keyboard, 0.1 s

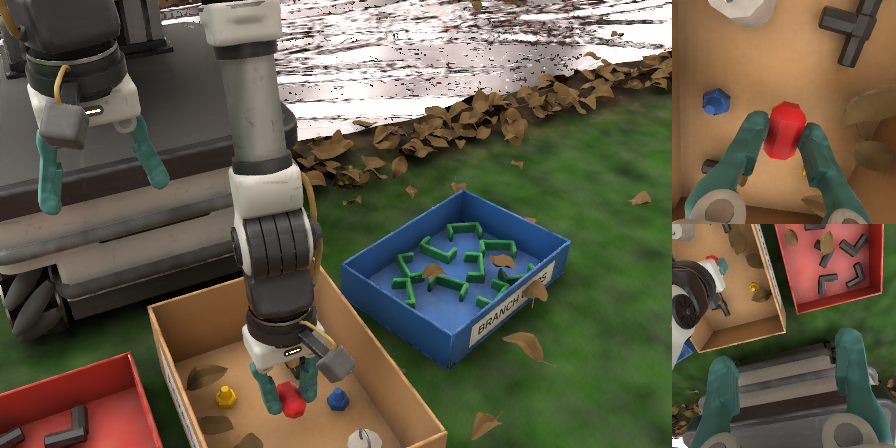R -192 296 471, 0 100 0, -89 0 -45, 72. L -50 562 478, 4 100 -9, -91 0 -42, 22. Camera 627, 0 58 81, 100 0 0

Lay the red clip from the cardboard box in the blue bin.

L> d7 r21 w7 x22
